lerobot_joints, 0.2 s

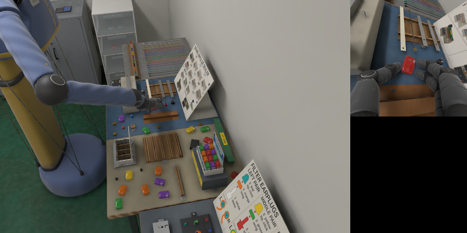R joints 60 52 -101 93 -22 12 114, 716 -174 29, 15 71 -69, 96 6 27, 35, tips 0 -29 177, 15 28 178, -15 28 178. Torso joints 920. Base. Camera 889 -1562 1188, -2 74 -67, 100 0 -3
{"j1.pos": 59.8, "j2.pos": 51.8, "j3.pos": -100.8, "j4.pos": 92.6, "j5.pos": -21.6, "j6.pos": 12.2, "j7.pos": 114.3, "grip.pos": 23, "thumb_x.pos": 0.0, "thumb_y.pos": -29.4, "thumb_z.pos": 176.8, "index_x.pos": 15.2, "index_y.pos": 28.4, "index_z.pos": 178.3, "middle_x.pos": -15.2, "middle_y.pos": 28.4, "middle_z.pos": 177.9, "t1.pos": 919.7, "forward.pos": 0.0, "left.pos": 0.0, "turn_left.pos": 0.0}

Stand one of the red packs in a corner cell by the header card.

{"j1.pos": 59.6, "j2.pos": 51.7, "j3.pos": -100.8, "j4.pos": 92.4, "j5.pos": -21.5, "j6.pos": 12.0, "j7.pos": 114.2, "grip.pos": 24, "thumb_x.pos": 0.0, "thumb_y.pos": -29.7, "thumb_z.pos": 177.0, "index_x.pos": 15.2, "index_y.pos": 28.3, "index_z.pos": 178.3, "middle_x.pos": -15.2, "middle_y.pos": 28.5, "middle_z.pos": 177.8, "t1.pos": 919.5, "forward.pos": 0.0, "left.pos": 0.0, "turn_left.pos": 0.0}
